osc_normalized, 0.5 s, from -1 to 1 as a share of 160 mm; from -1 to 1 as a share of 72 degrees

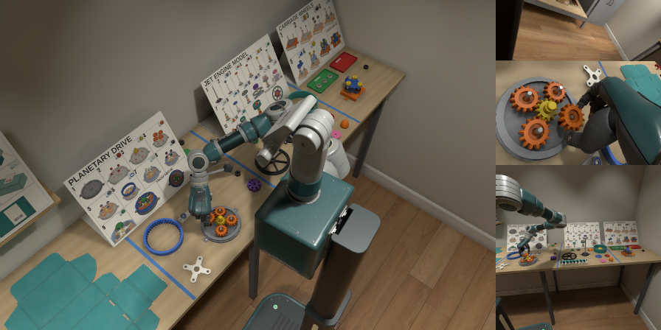R 401 -31 59, -2 0 -100, -60 80 1, 23, tips 15 20 124, 15 73 125, 7 45 65, -10 42 57, -21 41 52. Base. Camera -150 525 1351, 34 -51 -79, -83 -56 0

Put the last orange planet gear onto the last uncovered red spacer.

[0.002, -0.002, -0.114, 0.001, 0.002, -0.001, 0.83, 0.000, 0.000, 0.000, 0.000, 0.000, 0.000, 0.000, 0.000, 0.000, 0.000, 0.000, 0.000, 0.000, 0.000, 0.000, 0.000, 0.000, 0.000]
